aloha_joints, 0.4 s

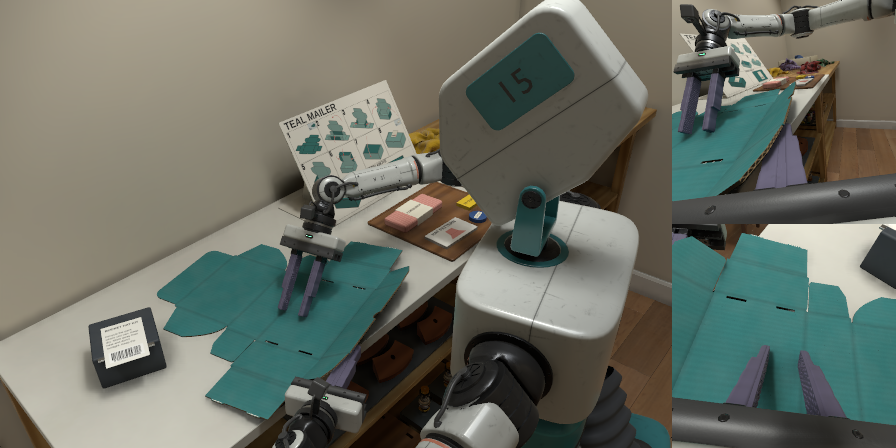R joints 90 32 -91 83 -60 59 -49, 526 -4 824, -1 66 -75, 100 1 -1, 40. L joints 49 75 -81 125 -5 29 -119, 346 63 831, 16 -98 -10, -99 -16 0, 0. Torso joints 203. Base. Camera -58 747 1606, 45 -72 -52, -86 -50 -5
[0.848, 1.303, -1.419, 2.187, -0.083, 0.501, -2.068, 0.00, 1.566, 0.567, -1.591, 1.440, -1.044, 1.031, -0.862, 0.31, 0.203, 0.000, 0.000, 0.000]

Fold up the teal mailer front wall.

[1.065, 1.308, -1.507, 2.213, -0.289, 0.464, -1.752, 0.00, 1.556, 0.563, -1.609, 1.449, -1.069, 1.012, -0.857, 0.31, 0.202, 0.000, 0.000, 0.000]
